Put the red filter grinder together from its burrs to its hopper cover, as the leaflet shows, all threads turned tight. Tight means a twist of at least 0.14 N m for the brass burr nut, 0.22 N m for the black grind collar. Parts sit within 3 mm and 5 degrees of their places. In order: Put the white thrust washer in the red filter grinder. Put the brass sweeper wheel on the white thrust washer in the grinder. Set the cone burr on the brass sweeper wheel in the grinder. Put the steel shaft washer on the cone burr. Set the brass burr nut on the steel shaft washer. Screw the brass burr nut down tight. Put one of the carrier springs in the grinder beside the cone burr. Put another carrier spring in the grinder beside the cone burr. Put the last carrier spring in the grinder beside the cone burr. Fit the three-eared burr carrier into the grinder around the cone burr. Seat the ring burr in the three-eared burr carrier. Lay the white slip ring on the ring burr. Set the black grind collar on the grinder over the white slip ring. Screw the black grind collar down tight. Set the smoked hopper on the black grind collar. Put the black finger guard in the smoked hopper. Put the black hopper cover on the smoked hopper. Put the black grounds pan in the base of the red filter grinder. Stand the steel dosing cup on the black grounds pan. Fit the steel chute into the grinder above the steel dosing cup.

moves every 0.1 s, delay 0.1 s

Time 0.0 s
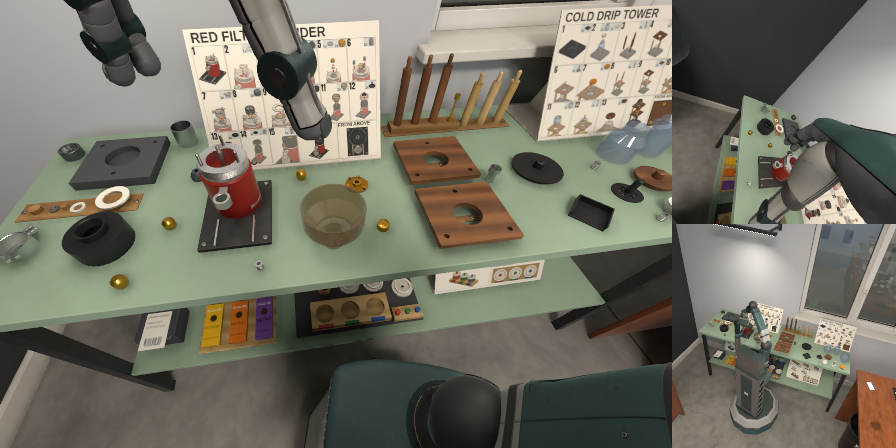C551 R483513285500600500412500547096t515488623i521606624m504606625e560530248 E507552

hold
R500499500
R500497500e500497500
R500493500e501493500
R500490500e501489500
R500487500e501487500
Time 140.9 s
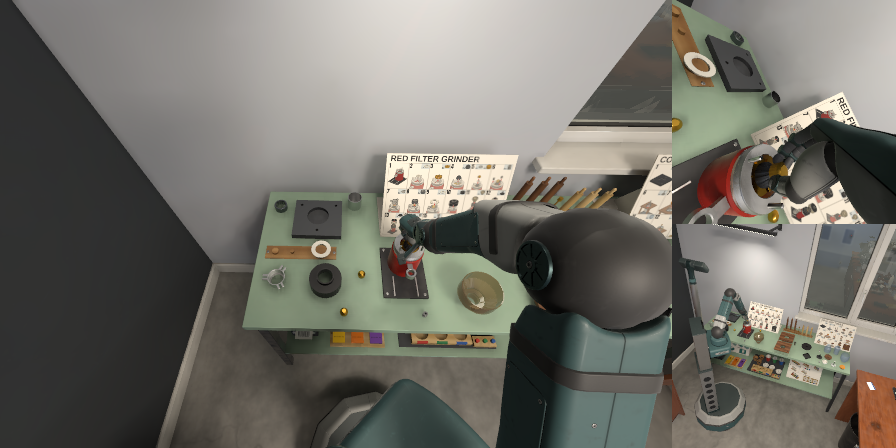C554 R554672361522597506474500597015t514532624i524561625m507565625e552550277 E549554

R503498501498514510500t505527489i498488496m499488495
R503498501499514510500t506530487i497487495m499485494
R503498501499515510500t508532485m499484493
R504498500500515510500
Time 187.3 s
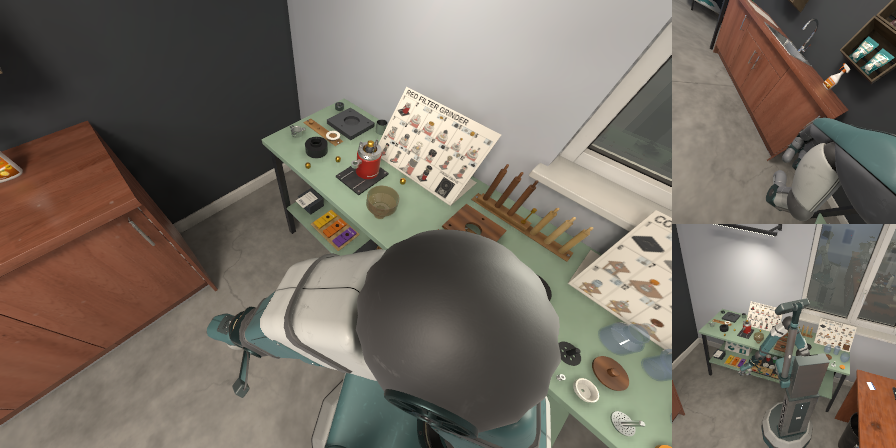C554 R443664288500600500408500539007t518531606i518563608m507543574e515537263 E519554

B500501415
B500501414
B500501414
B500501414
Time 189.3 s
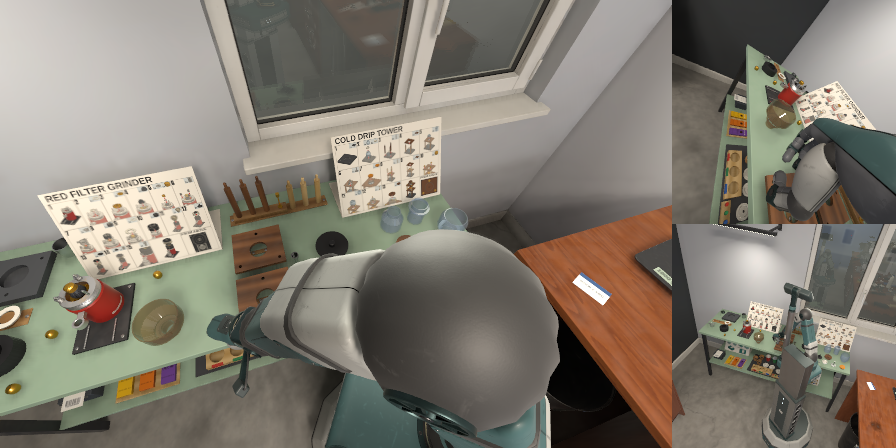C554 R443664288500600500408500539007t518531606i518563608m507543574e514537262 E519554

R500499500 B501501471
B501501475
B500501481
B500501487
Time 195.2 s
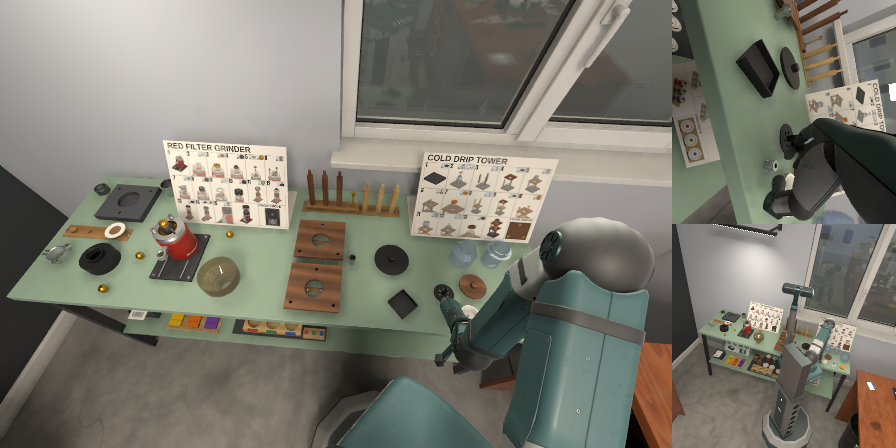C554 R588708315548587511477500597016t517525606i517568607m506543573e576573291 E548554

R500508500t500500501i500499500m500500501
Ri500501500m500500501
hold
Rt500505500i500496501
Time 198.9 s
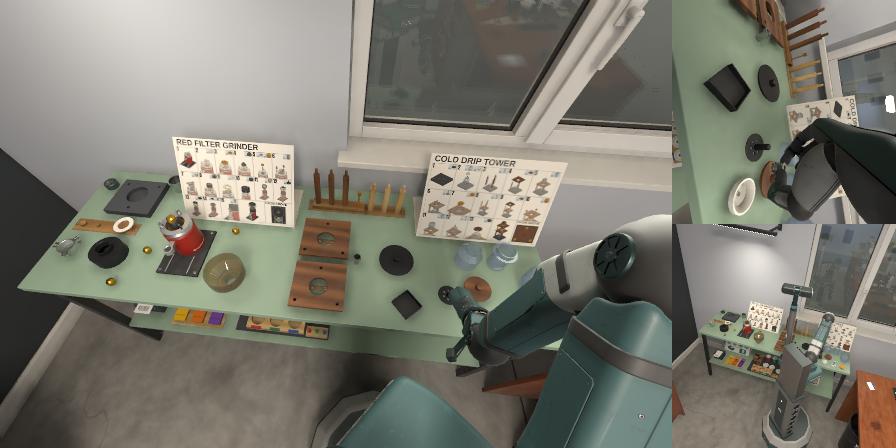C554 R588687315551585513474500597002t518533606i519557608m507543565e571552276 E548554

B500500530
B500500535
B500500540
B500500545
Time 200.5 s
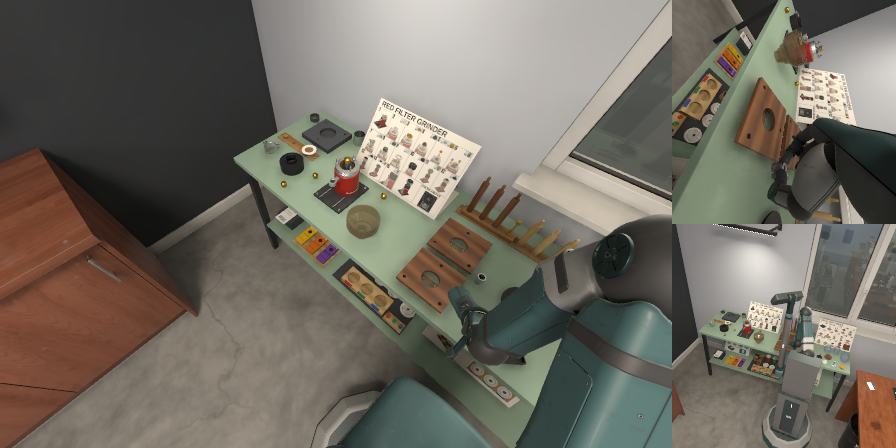C554 R587687315551585514474500596002t518533606i519557608m507543565e572552275 E548554

B500500584
B500500585
B500500586
B500500587
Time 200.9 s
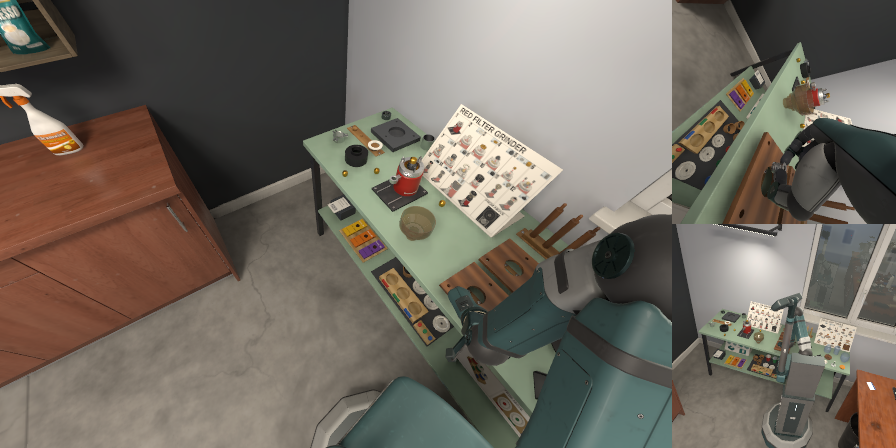C554 R587687315551585514474500596002t518533606i519557608m507543565e572552275 E548554

B500500586
B500500585
B500500586
B500500586
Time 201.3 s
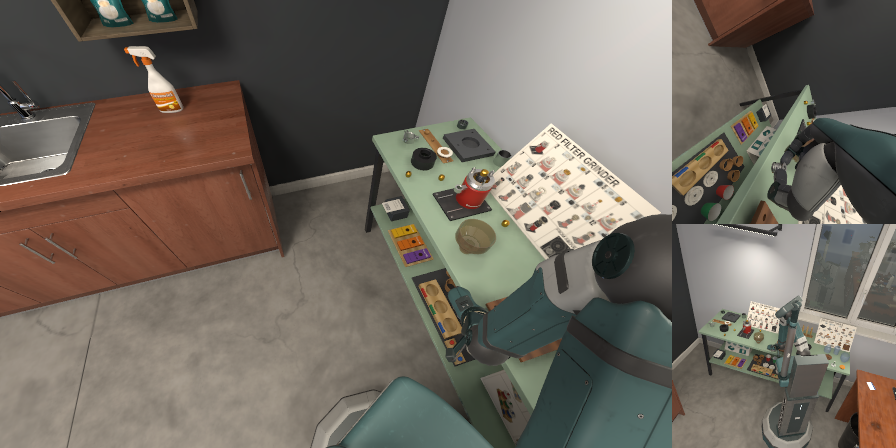C554 R587687315551585514474500596002t518533606i519557608m507543565e572552275 E548554

B499500584
B499500582
B500500581
B500500579
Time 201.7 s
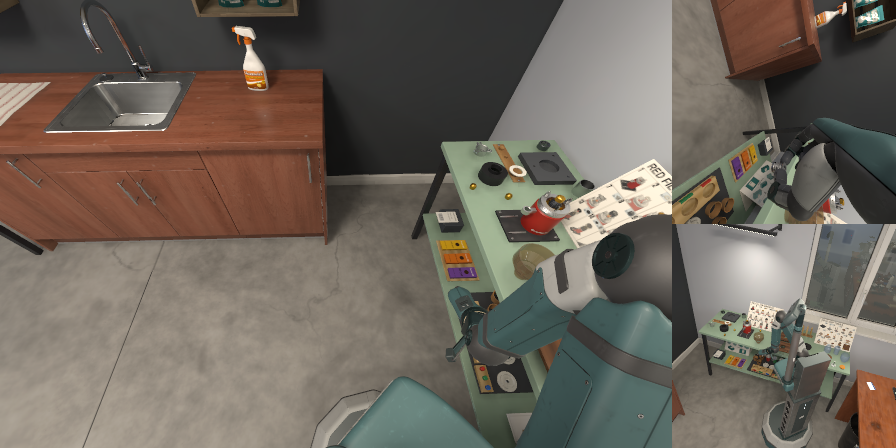C554 R588686315551585514474500596002t518533606i519557608m507543565e572552276 E548554

B500500577
B500500574
B500500572
B500500567
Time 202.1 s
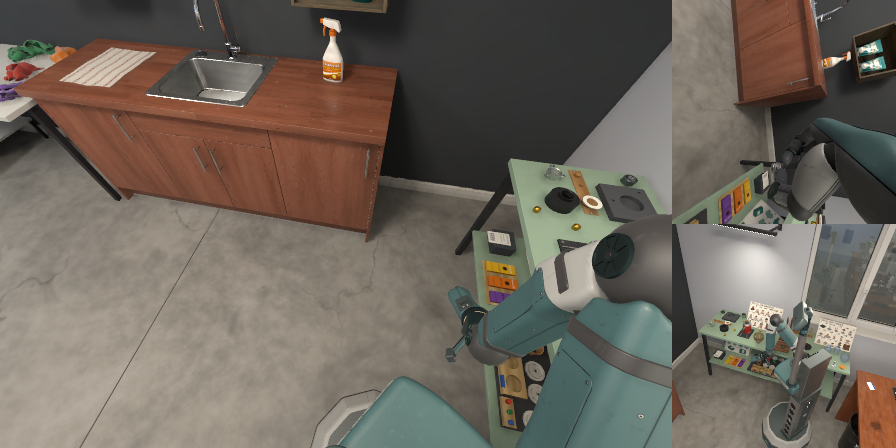C554 R588686315551585514474500596002t518533606i519557608m507543565e572552276 E548554

B500500564
B500500561
B500500558
B500500554
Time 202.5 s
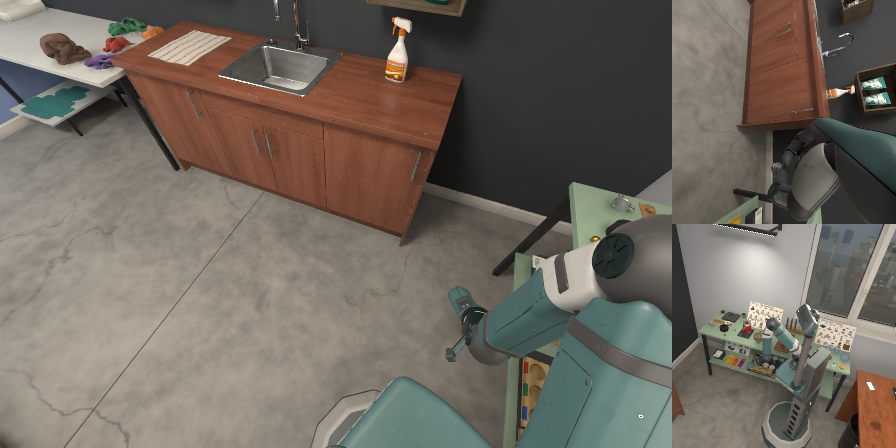C554 R588686315551585514474500596002t518533606i519557608m507543565e572552276 E548554

B500500549
B500500544
B500500540
R501500500 B500500536
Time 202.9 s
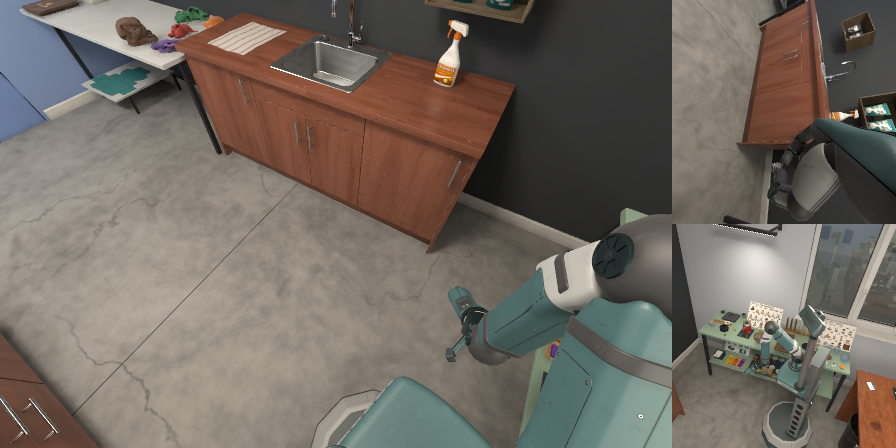C554 R588686315551585514474500596002t518533606i519557608m507543565e571552276 E548554

B500500531
Rt501503498i500496499m500501499 B500500525
B500500520
B500500516
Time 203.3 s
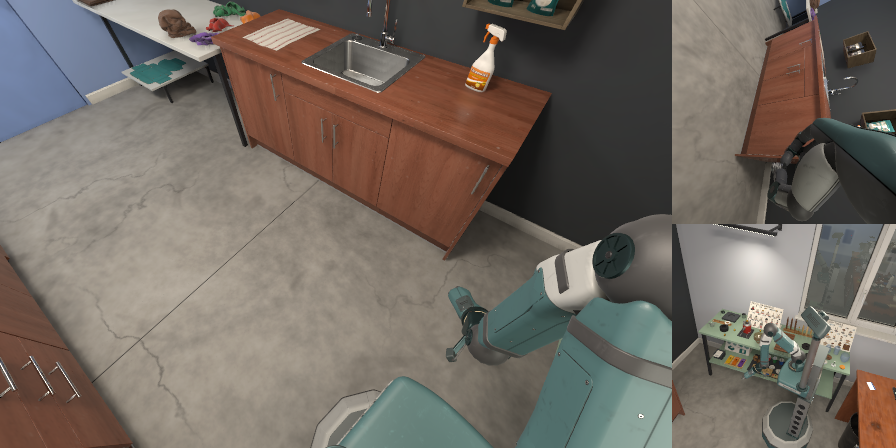C554 R588686315551585514474500596002t518534606i519557608m506544564e571552276 E548554

B500500511
hold
B501500501
B505500500
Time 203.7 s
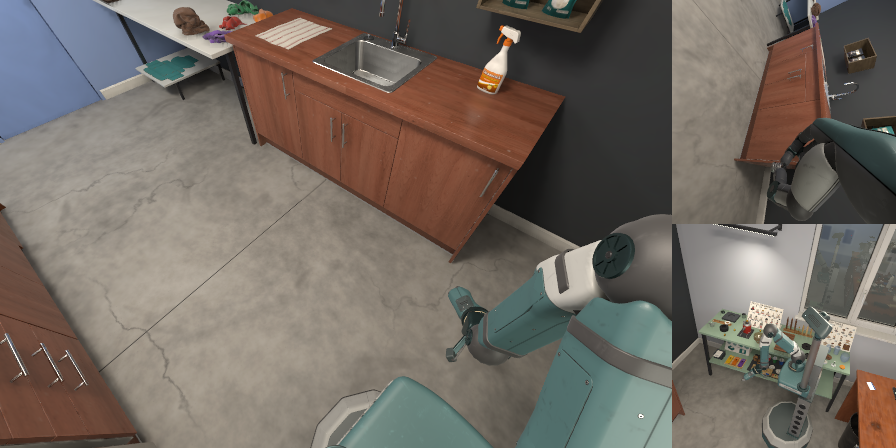C554 R588686315551585514474500596002t519534606i518557609m506544564e570552277 E548554

B511500500
R501500500 B517500499
B522500499
B527500500
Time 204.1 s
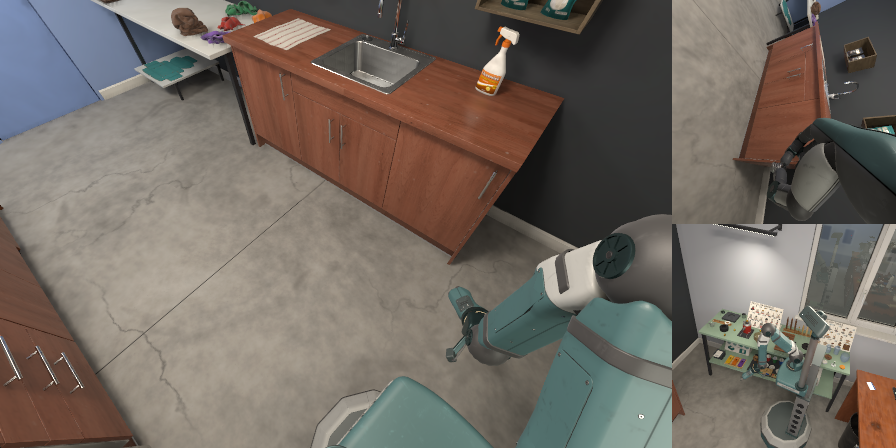C554 R588686315551585514474500596002t519534606i518557609m506544564e570552277 E548554

B532500500
B537500500
B542500500
B547500500
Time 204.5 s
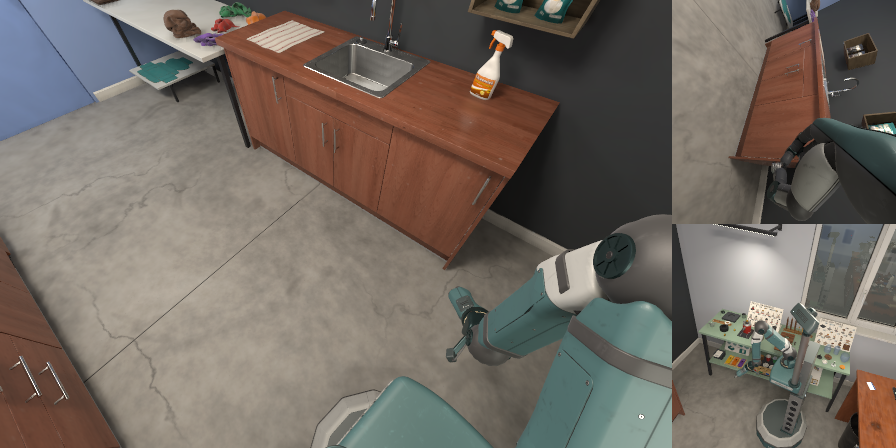C554 R588686315551585514474500596002t519534606i518557609m506544564e569551275 E548554

B551500500
B554500501
B558500501
B562500501
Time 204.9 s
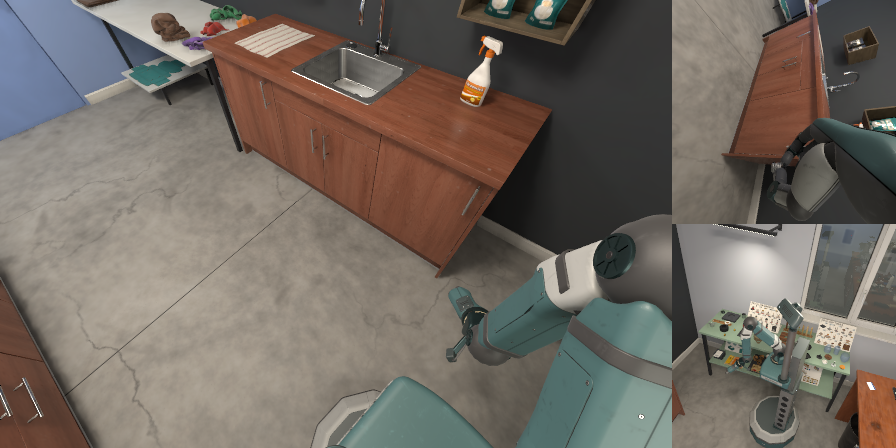C554 R588686315551585514474500596002t519534606i518557609m506544564e568551275 E548554

B565500501
B567500501
B569500500
B570500500
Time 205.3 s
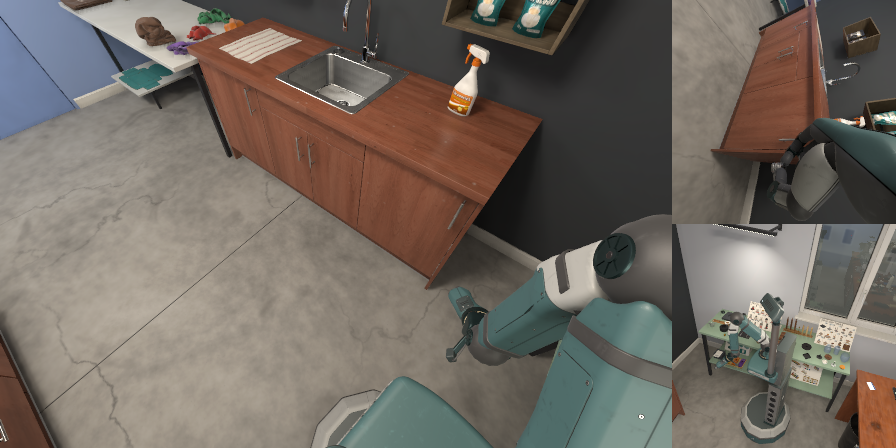C554 R588686315551585514474500596002t519534606i518557609m506544564e568551274 E548554

Rt499502499i501495497 B573500501
B574500501
B574500501
B574500501
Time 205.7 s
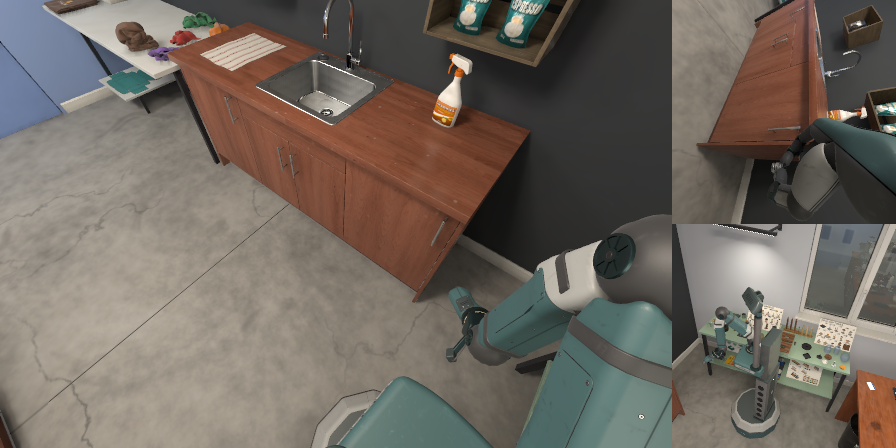C554 R588686315551585514474500596002t518534606i518557608m506544564e567551274 E548554

B573500501
B573500501
B572500501
B570500501
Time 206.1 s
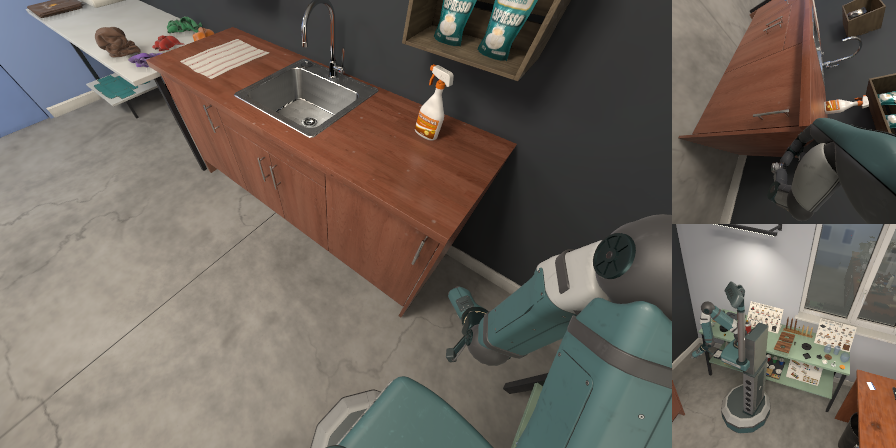C554 R588686315551585514474500596002t518534606i518557608m506544564e567551274 E548554

B569500501
B566500501
B564500500
B561500500
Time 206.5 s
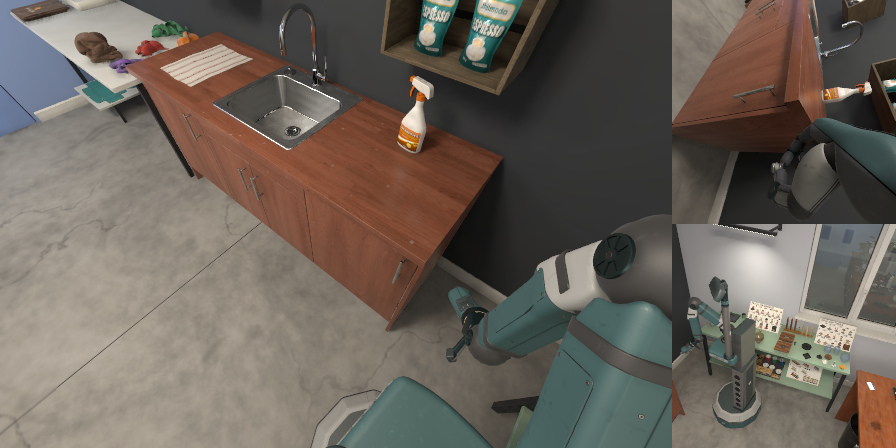C554 R588686315551585514474500596002t518534606i518557608m506544564e567551274 E548554

B557500501
B554500501
B550500501
B546500500
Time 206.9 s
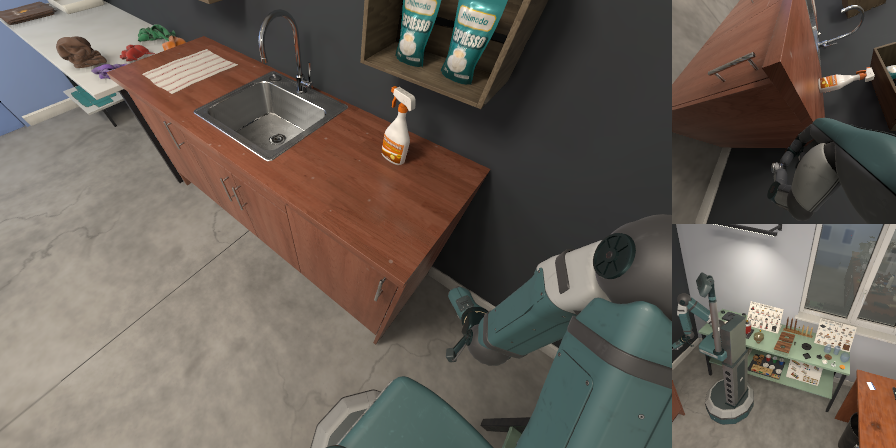C554 R588686315551585514474500596002t518534606i518557608m506544564e568551275 E548554

B541500500
B536500500
B531500501
B526500501
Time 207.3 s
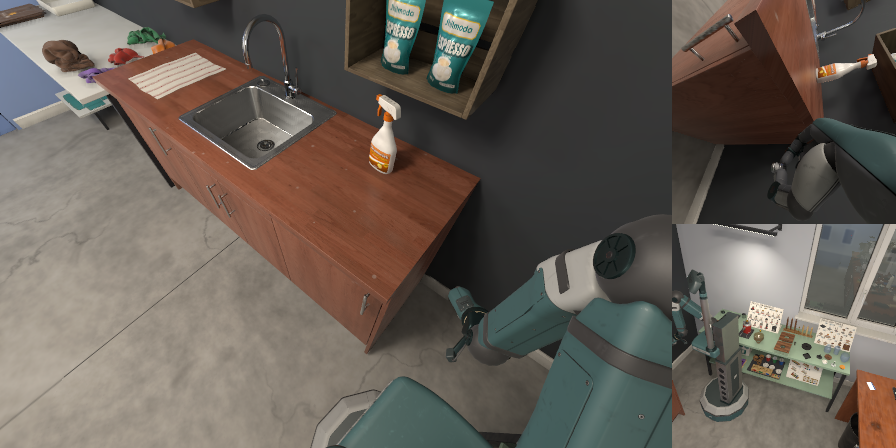C554 R588686315551585514474500596002t518534606i518557608m506544564e569551275 E548554

B521500500
B515500500
B510500500
hold
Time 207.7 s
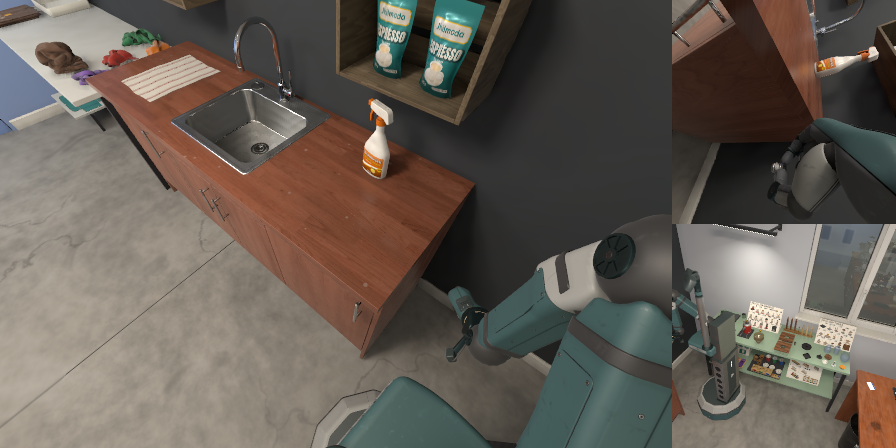C554 R588687315551585514474500596002t518534606i518557608m506544564e570551276 E548554

B501500492
B500500475
B500500458
R502500500 B500500448
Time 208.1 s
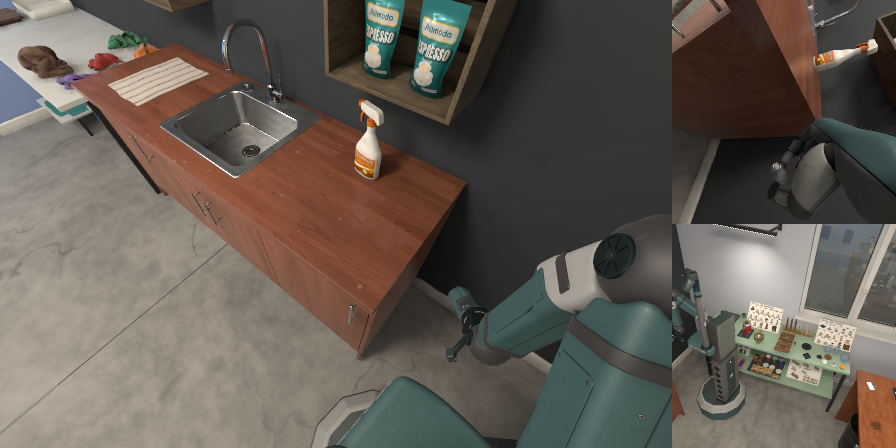C554 R588686315551585514474500597002t518534606i518557608m506544564e569551277 E548554

B500500447
B500500456
B500500473
hold
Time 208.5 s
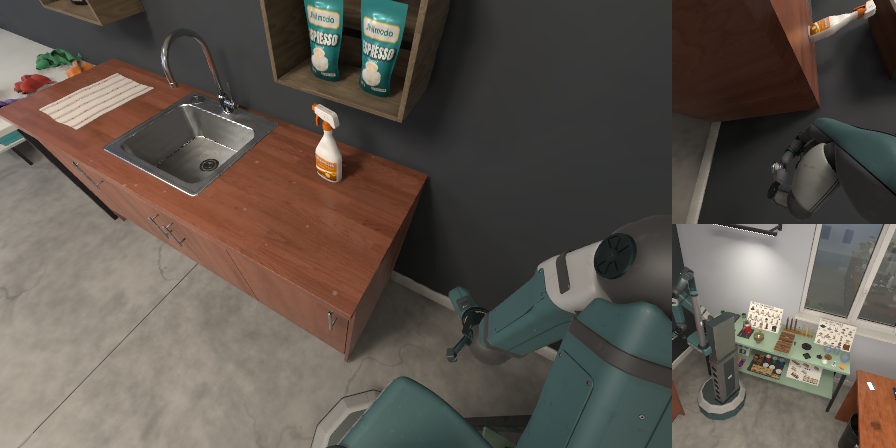C554 R588686315551585514474500597002t518534606i518557608m506544564e569551277 E548554

R499500500
hold
hold
hold
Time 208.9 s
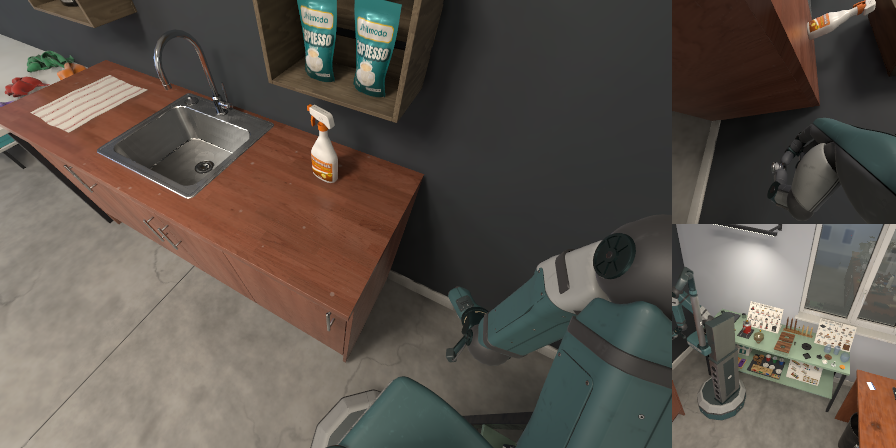C554 R588686315551585514474500596002t518534606i518557608m506544564e570551276 E548554

E496500
E483500
E461500
E435500
E409500
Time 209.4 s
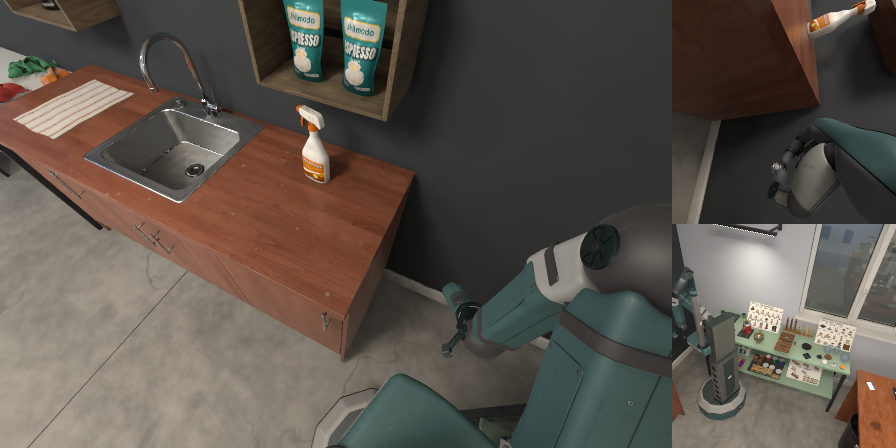C554 R582686321550585517468500595002t518534606i518557608m506544564e567551281 E544554

E385500
E364500
E347500
E335500
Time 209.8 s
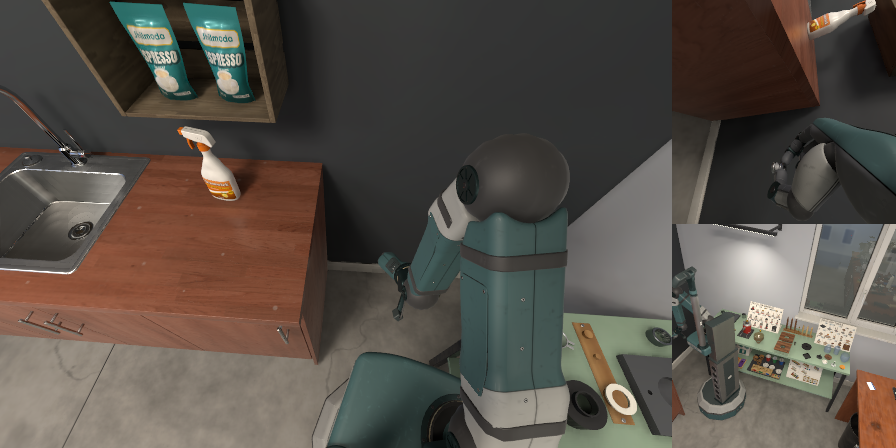C554 R544686345540585534435500576002t518534606i518557608m506544564e545551303 E522554

E327500
E323500
E325500
E332500
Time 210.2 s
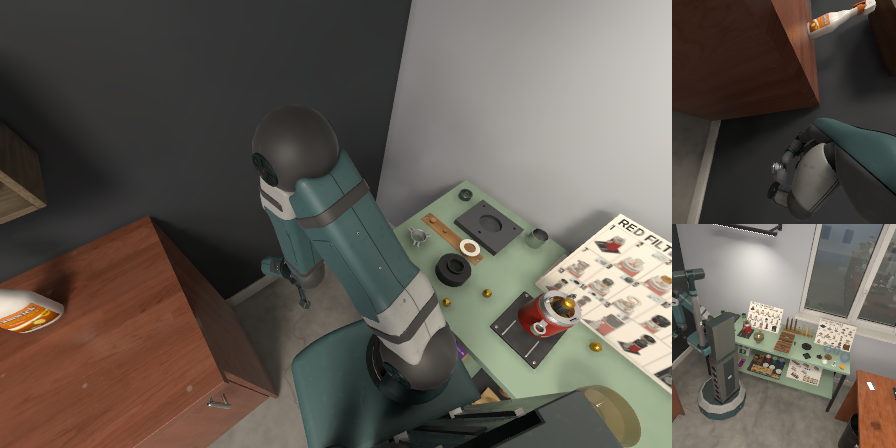C554 R448686343503585553400500505002t518534606i518557608m506544564e479551314 E476554

E345500
E362500
E382500
E405500
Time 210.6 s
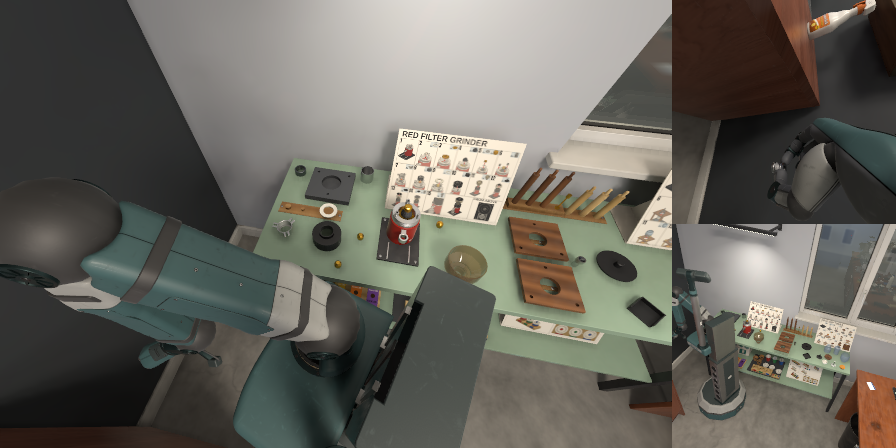C554 R389686284468585542420500440002t518534606i518557608m506544564e431551282 E436554

E432500
E459500
hold
hold
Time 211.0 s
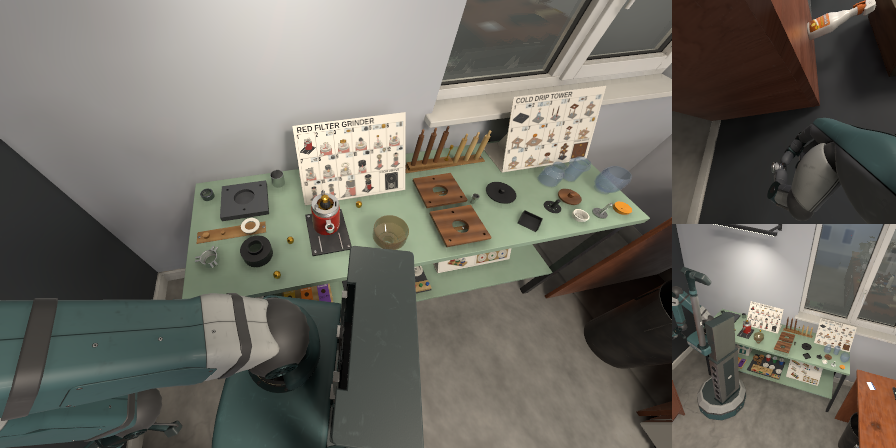C554 R378686243456585529446500416002t518534606i518557608m506544564e418551256 E416554

hold
hold
hold
hold
R499492504500501500500
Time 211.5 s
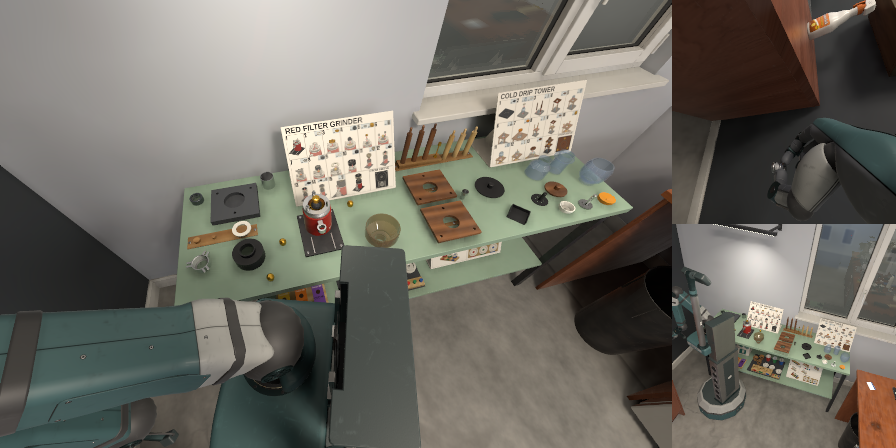C554 R377686240455585528448500415002t518534606i518557608m506544564e418551254 E414554

R497486510500503500500
R493486523500507500500
R489490536500511500500
R485492546500513500500
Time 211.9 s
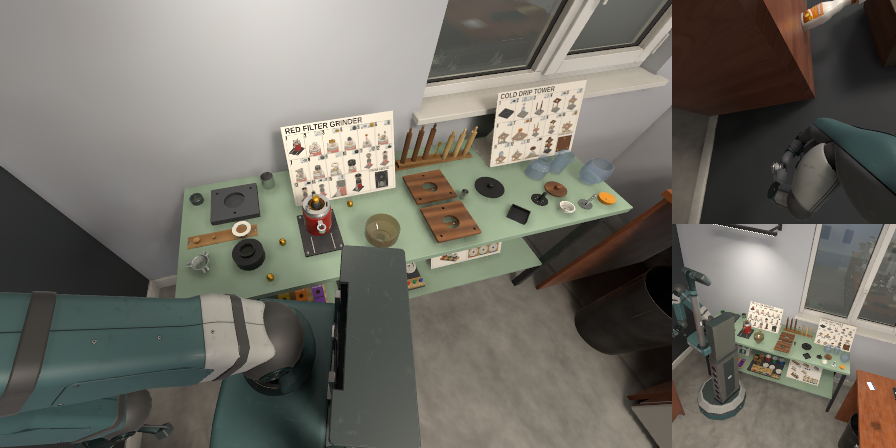C554 R375681247457585531442500419002t518534606i518557608m506544564e420547258 E414554

R484493551501515500500
R484493553501515500500
R484493554501515500500
R485492555501515500500
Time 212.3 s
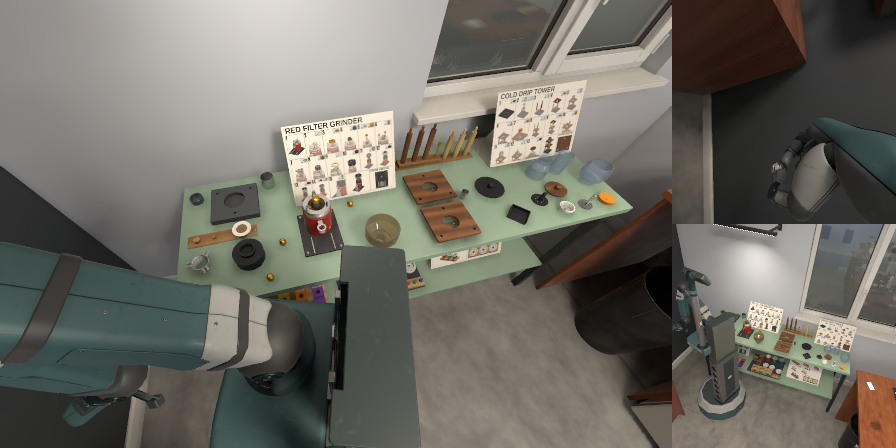C554 R369678268465585539426500433002t518534606i518557608m506544564e421545270 E414554

R488492556500515501500
R494491556500515500500
R498489557501514500500
R504487557501514500500
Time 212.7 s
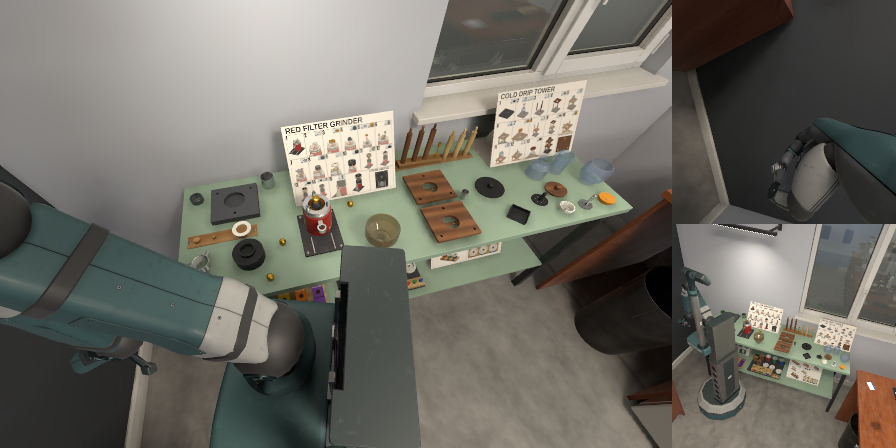C554 R365675291475585546413500451002t518534606i518557608m506544564e423543281 E414554

R510486555501514500500
R515485554501514500500
R518485552501514500500
R522484551501514500500
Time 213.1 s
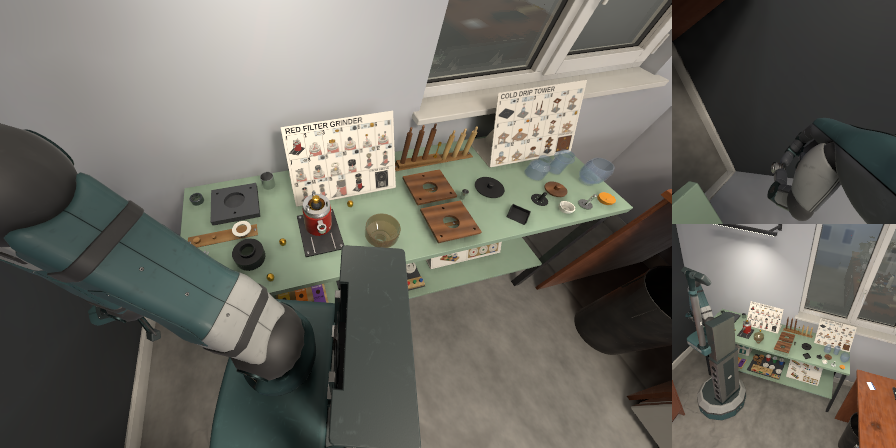C554 R370669313484585550405500470002t518534606i518557608m506544564e431539289 E414554

R526484549501515500500
R530483547500515500500
R531483546501514500500
R533483545501514500500
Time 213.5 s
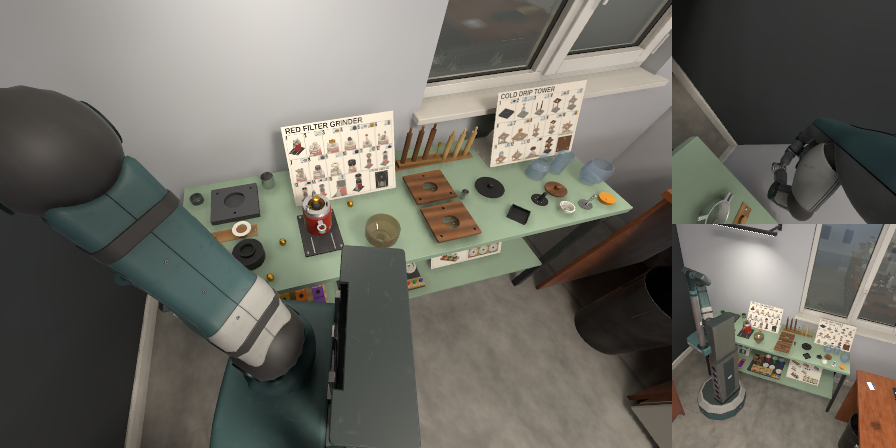C554 R380663330494585552401500488002t518534606i518557608m506544564e442535294 E414554

R535483543501515499500
R538483542500515499500
R539485541501515499500
R540487540501515500500
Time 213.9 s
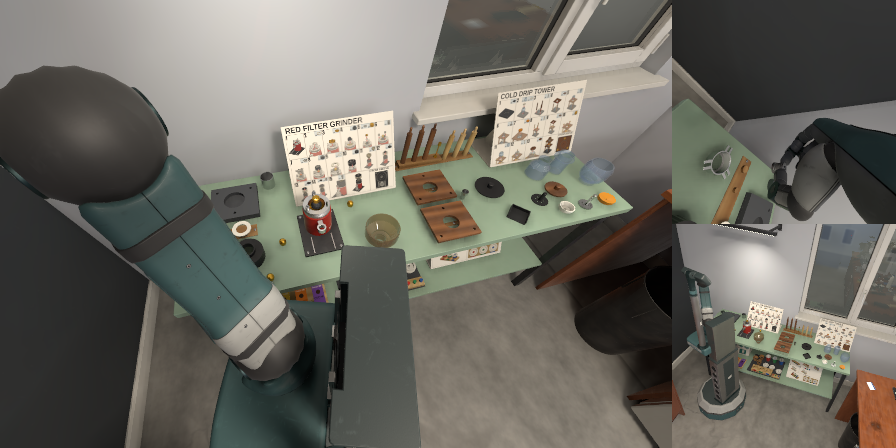C554 R396655350506585552401500512002t518534606i518557608m506544564e453531294 E414554

R541489539501515500500
R543490538501515499500
R546493537500515499500
R547495536500515499500
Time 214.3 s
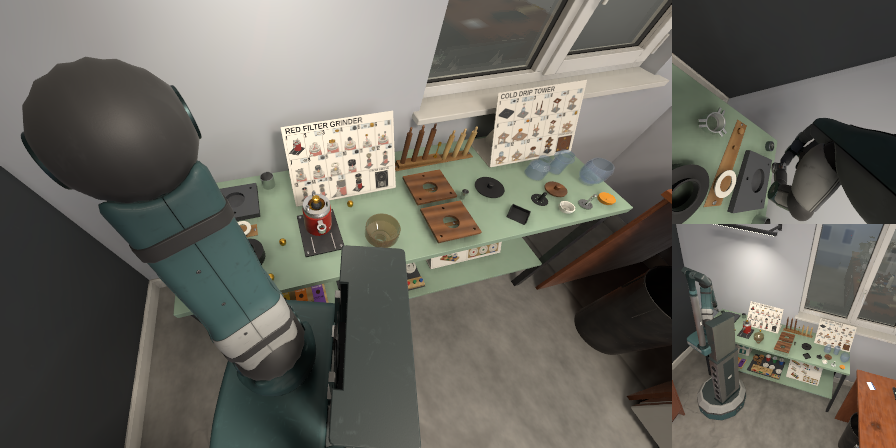C554 R413650365517585550406500533002t518534606i518557608m506544564e460530294 E414554

R548497534501515499500
R549500532501515499500
R550503530501515499500
R551506528501515499500
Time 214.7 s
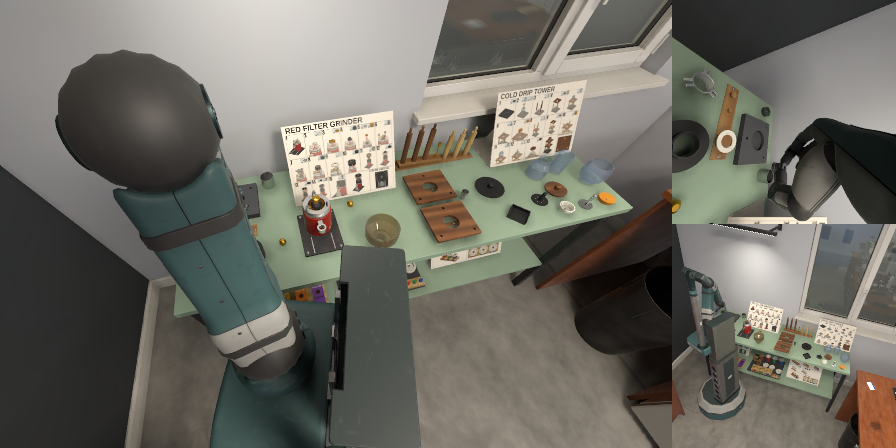C554 R433649379528585545415500553002t518534606i518557608m506544564e463530296 E414554

R552509526501514499500
R553512523500514499500
R554514520500514499500
R553516519501513499500
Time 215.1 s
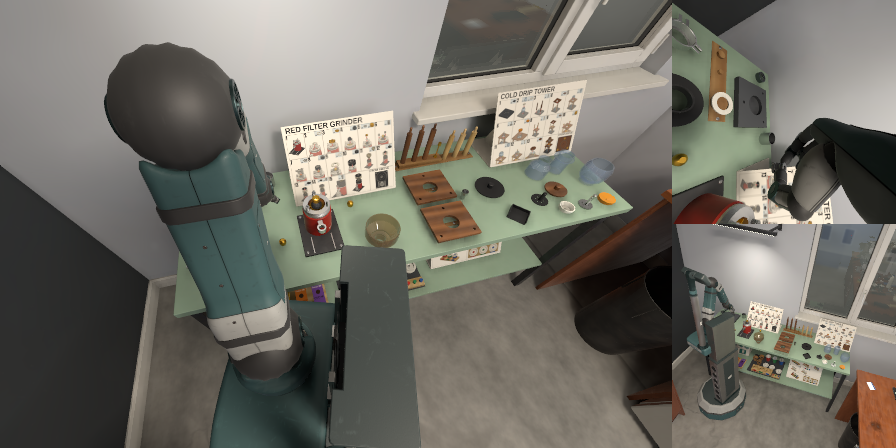C554 R454654389537585538428500570002t518534606i518557608m506544564e466532304 E414554

R553517517501513499500
R553517517500513500500
R552518516500512500500
R551518516501511499500
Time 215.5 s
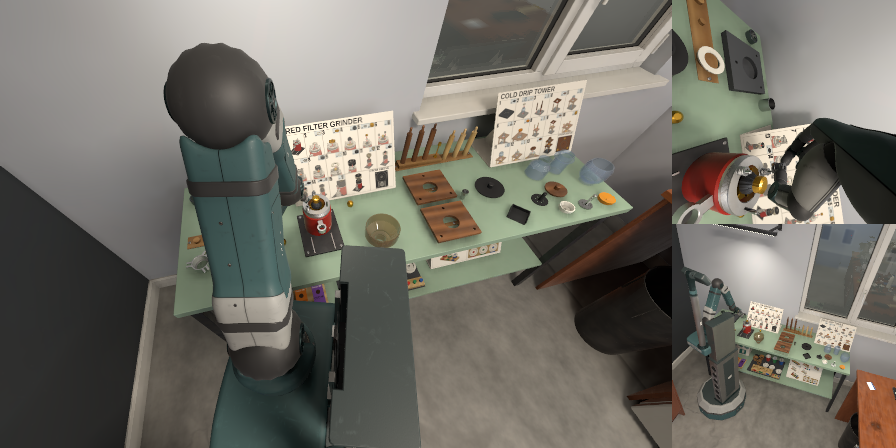C554 R476661396543585530443500582002t518534606i518557608m506544564e471536315 E414554

R548518515501510499500
R540516512500509499500
R530513509500506500500
R516507504
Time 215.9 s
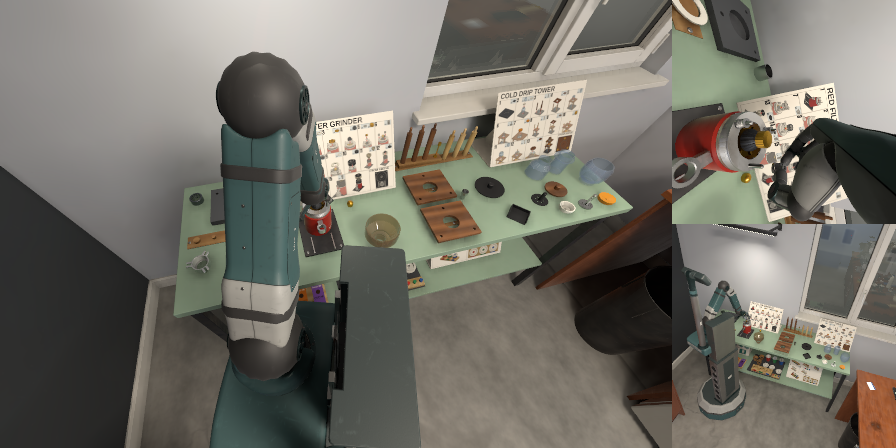C554 R494668401547585524455500589002t518534606i518557608m506544564e478542325 E414554

R506502501501501499500
hold
hold
R495501499500499500500
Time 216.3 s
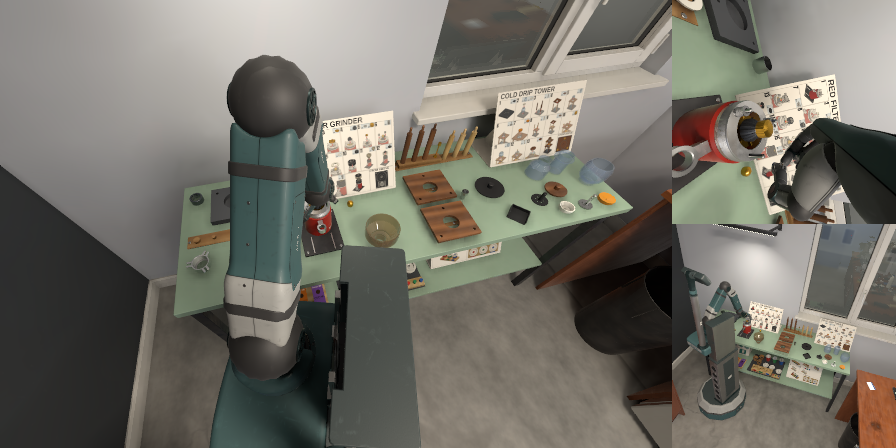C554 R497669402548584524456500590002t518534606i518557608m506544564e480544327 E414554

R490501498500498500500
R490503499500498500500
R493505499500498500500
R496509500
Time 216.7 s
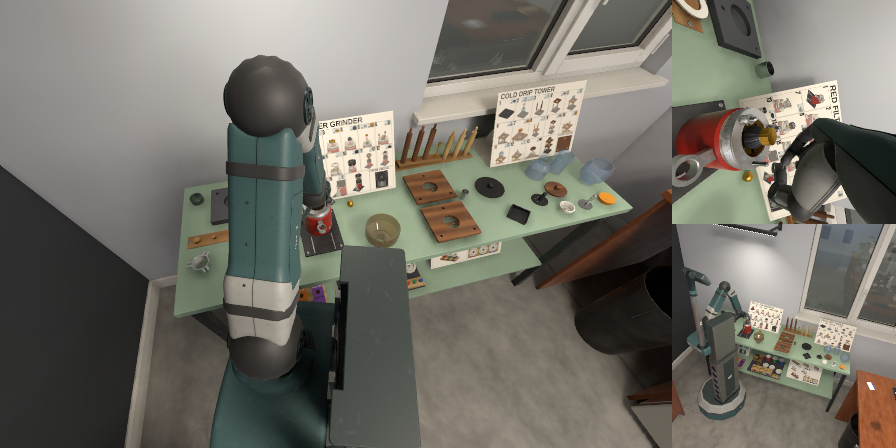C554 R493670402548584525454500589002t518534606i518557608m506544564e479544328 E414554

R498513500
R499515500
R500514501t500501500i501496498
R500508501i500499500
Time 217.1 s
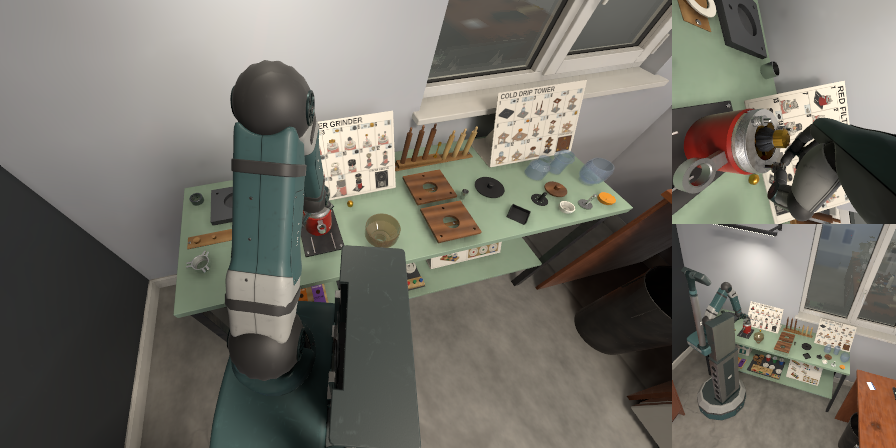C554 R493676402548584525454500589002t518533606i518557608m506544564e479547332 E414554

Rt500499500i500501500
Rt500497501i500504500
Rt500496500i500505500
hold
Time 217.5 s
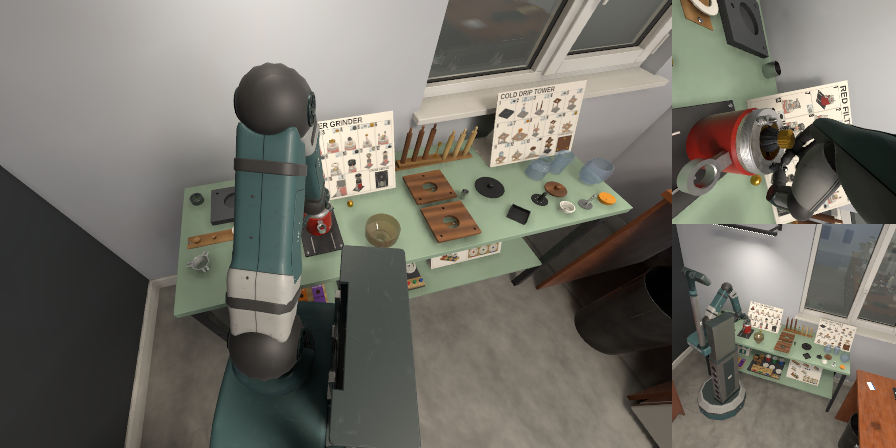C554 R492677402548584525454500589006t518531607i519559608m506544564e480548333 E414554

Ri499502500
Rt499500499i499502500m500500501
Rt499502499m500499505
Rm500499507
